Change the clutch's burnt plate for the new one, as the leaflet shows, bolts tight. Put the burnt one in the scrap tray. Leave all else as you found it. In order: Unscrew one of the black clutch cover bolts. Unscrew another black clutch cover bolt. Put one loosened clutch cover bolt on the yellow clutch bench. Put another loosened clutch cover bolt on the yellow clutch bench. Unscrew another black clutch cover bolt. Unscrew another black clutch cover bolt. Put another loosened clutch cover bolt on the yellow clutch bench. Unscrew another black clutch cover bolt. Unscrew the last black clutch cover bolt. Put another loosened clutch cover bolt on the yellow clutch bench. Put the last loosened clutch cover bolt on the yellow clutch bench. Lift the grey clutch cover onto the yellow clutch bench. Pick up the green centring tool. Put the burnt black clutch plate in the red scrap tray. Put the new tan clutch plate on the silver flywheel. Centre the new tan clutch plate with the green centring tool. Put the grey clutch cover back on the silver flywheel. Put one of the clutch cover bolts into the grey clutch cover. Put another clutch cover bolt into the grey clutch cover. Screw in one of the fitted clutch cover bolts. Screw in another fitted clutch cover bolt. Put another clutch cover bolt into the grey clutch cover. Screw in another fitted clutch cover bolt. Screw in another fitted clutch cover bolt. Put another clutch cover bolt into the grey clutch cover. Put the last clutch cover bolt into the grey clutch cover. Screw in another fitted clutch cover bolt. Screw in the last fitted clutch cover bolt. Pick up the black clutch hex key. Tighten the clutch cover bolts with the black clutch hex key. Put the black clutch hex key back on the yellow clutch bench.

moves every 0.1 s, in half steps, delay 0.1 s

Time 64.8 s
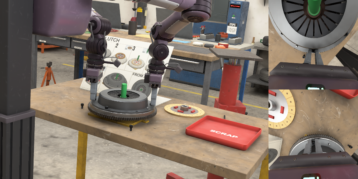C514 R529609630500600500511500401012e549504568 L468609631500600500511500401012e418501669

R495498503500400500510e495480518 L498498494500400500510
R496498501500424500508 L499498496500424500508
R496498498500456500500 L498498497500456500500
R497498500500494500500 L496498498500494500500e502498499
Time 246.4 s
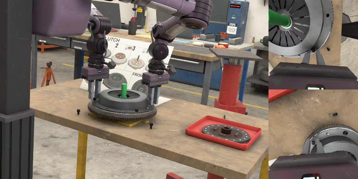C514 R529609629500600500429500430020e549511563 L469609633500600500428500430020e423492668

R498498501500462500500 L496500498500462500500
R500498503500436500500 L495500496499434498500
R498498504499410498500 L495500496500410500500
R498498504499394498500 L497498495500394500500
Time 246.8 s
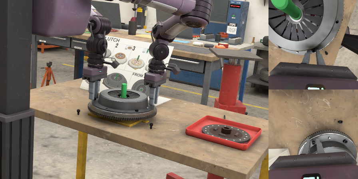C514 R529609629500600500469500405020e549509565 L468609632500600500469500405020e420497669

R499496506500388500500 L498498494500388500500
R496498505500392500500e497478520 L498500494500392500500
R495498503502400499480 L498500494500402500480
R497498502502424499500 L498498497500424500500
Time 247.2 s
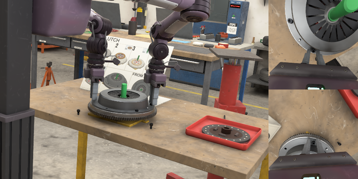C514 R529609631500600500548500412020e549504568 L468609631500600500548500412020e416505670

R497498500500456500500 L498498497500454500500
R497498500500494500500 L499500498502494499500
R498498497500528500500 L498500501502530499500
R499498496500564500500 L495500503500564500500
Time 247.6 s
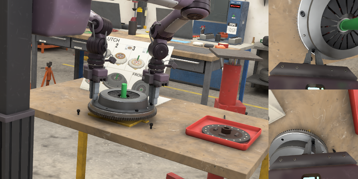C514 R529609631500600500559500420011e549504569 L469609631500600500559500419012e416507670

R498498494500590500500e500514493 L496500505500590500500e514468500
R498498494500606500500 L496500505500606500500
R497498492500612500500 L497500507500614500500
R495498493501608502500 L499500506502610499500
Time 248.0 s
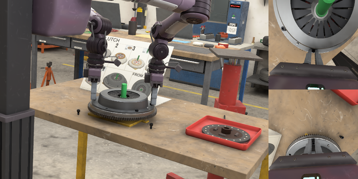C514 R529609629500600500482500402011e549508566 L468609632500600500482500402011e419499670

R494498495501598502510 L499500506502600499510
R495498496500576500500e499508498 L498500504500576500509
R496498498500546500500 L500500503500546500500e514480495
R497498500500506500500 L498500501500506500500
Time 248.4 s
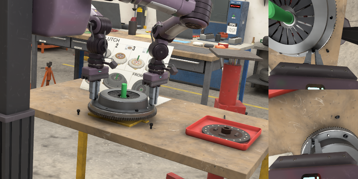C514 R529609629500600500431500427015e549511564 L469609632500600500431500428011e422493668

R498498501500472500500 L497500500502470499500
R500500503500436500500 L496500498500436500500
R499498506500410500500 L497498495500410500500
R498498504500396500500 L494498495500394500500
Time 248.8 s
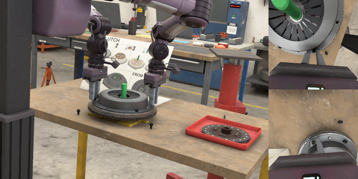C514 R529609629500600500469500405021e549509565 L469609632500600500469500405020e420497669

R498498504500388500500e498476518 L495500493500388500500
R498498504500390500500 L498500494500392500500
R496496505502400499480 L499498496500402500480
R496498501502426499500 L499498496502426499500e496518498
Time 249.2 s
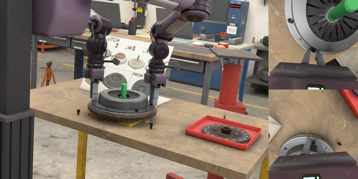C514 R529609631500600500548500412021e549505568 L468609631500600499548499412020e416506671

R496498501500454500500 L498500497501454502500
R497498500500492500500 L499500498500492500500
R499498498500530500500 L497500502500528500500
R499500496500564500500 L495500503500564500500
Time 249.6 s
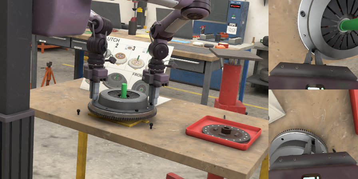C514 R529609631500600500556500417012e549504568 L469609631500600500556500417010e416506670

R499500496500590500500 L495500503500592500500
R498500494500606500500e500518493 L496500505500608500500
R498498494500612500500 L496500505502612499500
R495498493500608500500 L499500506502608499500e521462492
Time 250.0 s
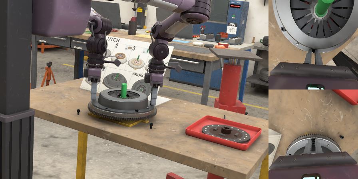C514 R529609629500600500482500402012e549508565 L468609632500600500482500402010e419499670

R497498495500600500510 L499500506500600500510
R495500496500576500508 L498500504500574500500
R496498498500546500500 L498500504500544500500
R497498500500506500500 L497500502500508500500
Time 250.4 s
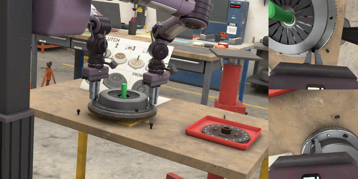C514 R529609629500600500433500426013e549511564 L469609632500600500433500425010e422494668

R498500501500470500500 L496500501500472500500
R500500503500436500500 L497498495500436500500
R500498503500410500500 L497498495502408499500
R498496504500394500500e500476517 L495500493500394500500
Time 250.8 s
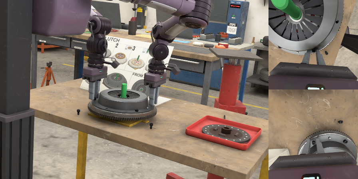C514 R529609629500600500469500405020e549509565 L468609632500600500469500405020e420498670

R498498504500388500500 L497500492500390500500e483536504
R496498505502392499500 L498498494500392500500e488532501
R495498503502402499480 L499498496500400500480
R497498502500426500500 L499500498500424500500
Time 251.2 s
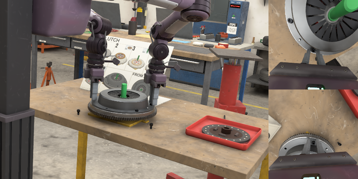C514 R529609630500600500548500412020e549505568 L468609631500600500548500412020e416505670

R496498501500454500500 L498500497500456500500
R497498500500492500500 L499500498500494500500
R498498497500530500500 L496500501501528502500
R499498496500564500500 L495500503502564499500
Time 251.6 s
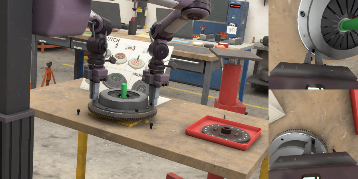C514 R529609631500600500560500420012e549504569 L469609631500600499559500420012e415507670

R498498494500590500500 L495500503502592499500e514466500
R498498494500606500500 L496500505500606500500
R497498492500612500500e498518494 L496500505500612500500
R495498493500608500500e498514497 L497500507500608500500
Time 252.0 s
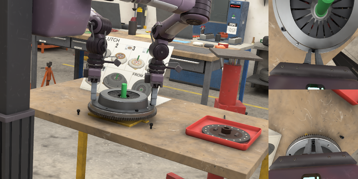C514 R529609629500600500482500402012e549508565 L468609632500600500482500402012e419499670

R494498495500598500510e498516497 L499500506502600499510
R495498496500576500508 L498500504502576499508
R496498498500548500500 L498500504500548500500
R497498500500524500500 L497500502500524500500
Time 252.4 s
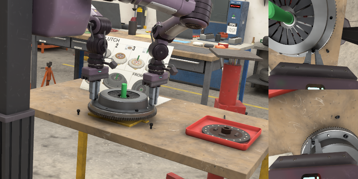C514 R529609628500600500433500426012e549511564 L469609632500600500433500426012e422494669

R497498500
hold
hold
hold
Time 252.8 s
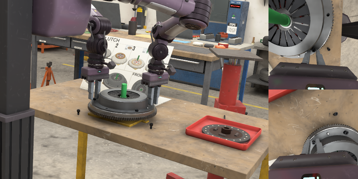C514 R529609629500600500428500430020e549511564 L469609633500600500428500430020e422493668

hold
hold
hold
R497498500500484500500 L497498500500482500500
R498498501500462500500 L496498498500462500500
